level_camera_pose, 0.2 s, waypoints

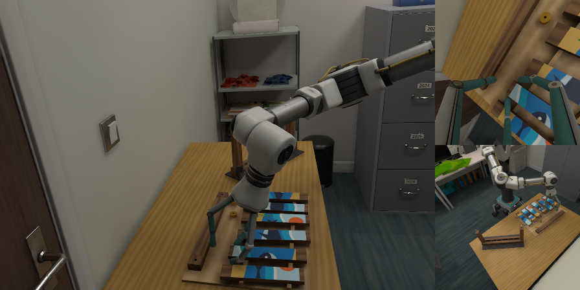R -20 562 700, -37 92 7, 91 38 -17, 58, tips 0 -36 200, 31 18 200, -31 18 200. Base. Camera 595, -3 38 92, 100 8 0
R495641425463592507591538483058t500500500i500500500m500500500 B500500500

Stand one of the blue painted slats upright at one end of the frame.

R495642425463593507591538483058
